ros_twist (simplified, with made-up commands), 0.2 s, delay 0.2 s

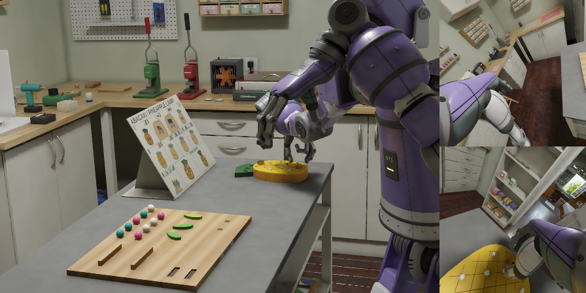R -91 -704 926, 0 0 -100, -90 44 0, 38, tips 15 20 124, 24 73 125, 6 73 125, -10 40 66. L 427 234 1281, 0 0 -100, -100 0 0, 96, tips 15 12 123, 21 -106 124, 4 -106 125, -13 -107 122. Base. Camera 954 1235 1569, -35 -90 -26, -93 37 -4

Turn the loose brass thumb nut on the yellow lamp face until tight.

right_twist: {linear: {x: 0.008, y: 0.015, z: -0.060}, angular: {x: 0.00, y: 0.00, z: 0.00}}
right_gripper: {position: 0.034}
right_thumb: {thumb_x: 0.000, thumb_y: -0.032, thumb_z: 0.004}
right_index: {index_x: 0.000, index_y: 0.009, index_z: 0.005}
right_middle: {middle_x: 0.000, middle_y: 0.009, middle_z: 0.005}
right_ring: {ring_x: 0.000, ring_y: 0.000, ring_z: 0.010}
left_twist: {linear: {x: 0.000, y: 0.000, z: 0.000}, angular: {x: 0.00, y: 0.00, z: 0.00}}
left_gripper: {position: 0.096}
left_thumb: {thumb_x: 0.000, thumb_y: 0.000, thumb_z: 0.000}
left_index: {index_x: 0.000, index_y: 0.000, index_z: 0.000}
left_middle: {middle_x: 0.000, middle_y: 0.000, middle_z: 0.000}
left_ring: {ring_x: 0.000, ring_y: 0.000, ring_z: 0.000}
cmd_vel: {linear: {x: 0.000, y: 0.000}, angular: {z: 0.00}}
